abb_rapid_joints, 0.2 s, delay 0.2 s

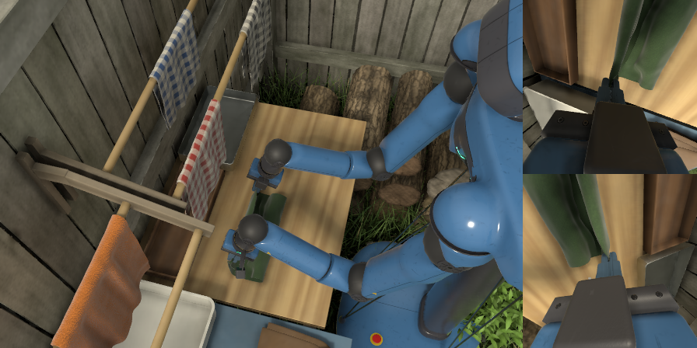R joints -22 21 97 -7 -101 -70, 578 -41 105, 32 0 -95, 95 0 32, 2. L joints -3 16 105 -1 -102 -88, 578 198 106, 32 0 -95, -95 0 -32, 6. Torso joints 662. Base. Camera 289 687 1423, 19 -50 -85, -96 -28 -5
T_ROB_R: MoveAbsJ [-22.3,20.8,97.2,-7.3,-100.7,-69.8], vmax, fine, tool0;
T_ROB_R: g_MoveTo 2.3;
T_ROB_L: MoveAbsJ [-2.5,15.9,104.8,-1.0,-102.1,-87.8], vmax, fine, tool0;
T_ROB_L: g_MoveTo 6.0;
Set_torso [662.2];
Set_base [0.0,0.0,0.0];

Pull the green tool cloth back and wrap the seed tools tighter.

T_ROB_R: MoveAbsJ [-25.0,14.2,107.6,-8.7,-103.7,-68.1], vmax, fine, tool0;
T_ROB_R: g_MoveTo 2.0;
T_ROB_L: MoveAbsJ [-2.9,8.5,115.6,-1.3,-104.0,-87.5], vmax, fine, tool0;
T_ROB_L: g_MoveTo 0.0;
Set_base [0.1,0.1,0.0];
